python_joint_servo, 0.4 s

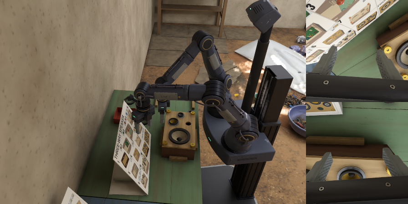R joints -41 37 -29 104 -2 48 25, 438 -91 128, 0 1 -100, -11 -99 -1, 89. L joints -14 41 4 64 -22 82 -33, 564 127 250, 0 0 -100, -81 -58 0, 69. Torso joints 531. Base. Camera 655 1145 1209, -10 -78 -61, -99 13 1
right.servo_j([-0.718, 0.651, -0.506, 1.818, -0.041, 0.831, 0.428])
right.gripper.move(0.089)
left.servo_j([-0.237, 0.716, 0.078, 1.121, -0.391, 1.428, -0.570])
left.gripper.move(0.069)
torso.move(0.531)
base.move(0.000, 0.000, 0.000)

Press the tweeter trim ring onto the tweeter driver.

right.servo_j([-0.478, 0.670, -0.509, 1.712, -0.050, 0.843, 0.191])
left.servo_j([-0.384, 0.836, 0.105, 1.106, -0.400, 1.376, -0.450])
